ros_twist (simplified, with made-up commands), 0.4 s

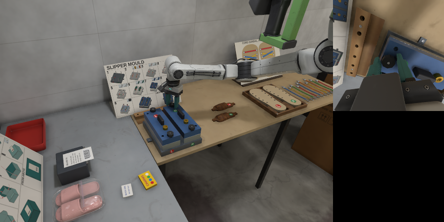R 806 360 80, 0 0 -100, -81 -59 0, 40. Base. Camera -56 762 717, 75 -32 -58, -39 -92 1

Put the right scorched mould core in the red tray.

twist: {linear: {x: -0.001, y: -0.008, z: 0.051}, angular: {x: 0.00, y: 0.00, z: 0.04}}
gripper: {position: 0.040}
cmd_vel: {linear: {x: 0.000, y: 0.000}, angular: {z: 0.000}}
